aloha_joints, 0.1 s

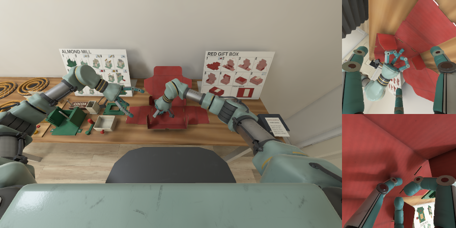R joints 60 10 -75 75 -131 81 126, 518 85 16, 0 43 -90, -1 90 43, 9, tips 0 0 147, 17 9 109, -16 9 109. L joints 58 54 -60 94 -97 85 71, 496 205 141, 0 -67 -75, 42 68 -61, 142, tips 0 82 147, 71 -41 147, -71 -41 146. Torso joints 413. Base. Head 0 55. Camera 95 1 617, 57 0 -82, 0 -100 0
[1.018, 0.937, -1.047, 1.638, -1.695, 1.485, 1.234, 1.00, 0.000, 0.082, 0.147, 0.071, -0.041, 0.147, -0.071, -0.041, 0.146, 1.050, 0.169, -1.313, 1.312, -2.286, 1.411, 2.192, 0.07, 0.000, 0.000, 0.147, 0.017, 0.009, 0.109, -0.016, 0.009, 0.109, 0.413, 0.000, 0.000, 0.000, -0.002, 0.961]

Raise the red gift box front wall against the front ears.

[1.031, 0.912, -1.053, 1.584, -1.688, 1.490, 1.094, 0.89, 0.000, 0.067, 0.147, 0.061, -0.035, 0.147, -0.060, -0.035, 0.146, 1.041, 0.162, -1.320, 1.289, -2.290, 1.406, 2.187, 0.18, 0.000, -0.024, 0.155, 0.017, 0.010, 0.109, -0.016, 0.009, 0.109, 0.413, 0.000, 0.000, 0.000, -0.002, 0.961]
